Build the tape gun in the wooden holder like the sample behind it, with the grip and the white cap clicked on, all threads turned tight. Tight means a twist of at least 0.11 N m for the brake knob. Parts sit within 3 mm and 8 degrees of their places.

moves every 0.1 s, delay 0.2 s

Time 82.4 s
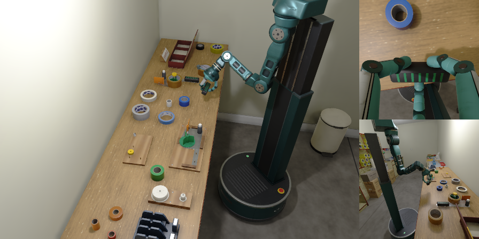C541 R541791655470595512572514568037t500475651i521512651m473516653e621761626

R490499435495493501500t500503499i495497498m512493496
R490499436495493501500i494497498
R490500435494493500500i496498498m511494496
R489500435494493500500t500502499m510494496
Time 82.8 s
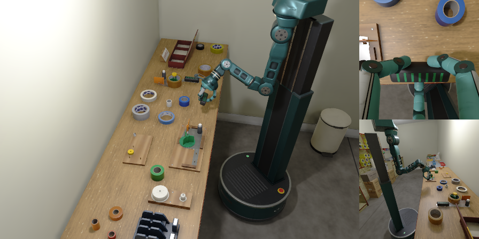C541 R537790627468595503565519574038t500475651i521512651m472516653e626762622

R488500436495494500500
R489500435495495500500i495498498m511493496
R489500435494496500500t500505498i493496497m514492495
R489500435494497500500t500507497i490495496m517490493
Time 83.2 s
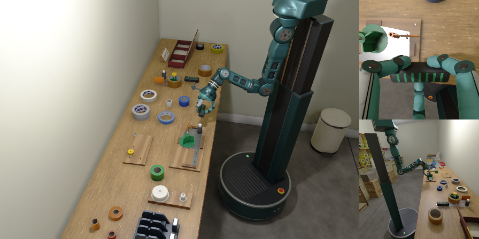C541 R532789595469595493557525578038t500475651i521512651m472516653e622762620

R489501435496499498500
R488502435499500492500i491495496
R487505435503500486500
R486509437506501483500i491495496m518490493
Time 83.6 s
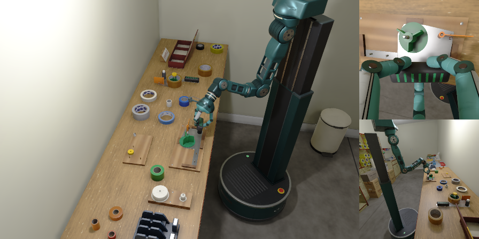C541 R528790570472595487556527578036t500476650i521512650m473516652e614760615

R488514441508503483500i490495496
R491522450507503487500i490495496
R494529461505502492500i490495496
R497531477m517490493
